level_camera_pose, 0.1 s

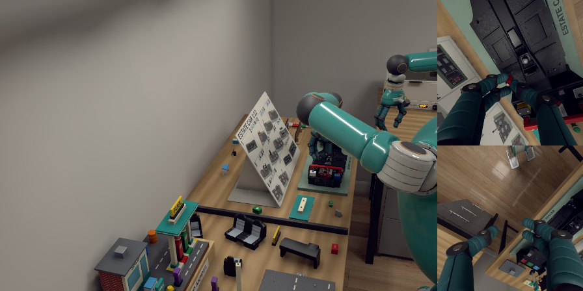R 603 716 1496, 1 100 0, -94 1 -35, 40, tips 0 -29 145, 12 28 147, -12 28 147. L 335 820 1467, -14 99 10, 61 16 -78, 0, tips 0 7 146, 12 -11 147, -12 -5 145. Base. Camera 1688, -3 46 89, 100 6 0
R651679624501600500406501465040t500500500i500500500m500500500 L584705617486599510561516422000t500500500i500500500m500500500 B500500500

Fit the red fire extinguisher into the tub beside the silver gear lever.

L584706617486599510562516423000t500495498i500510496m500501500
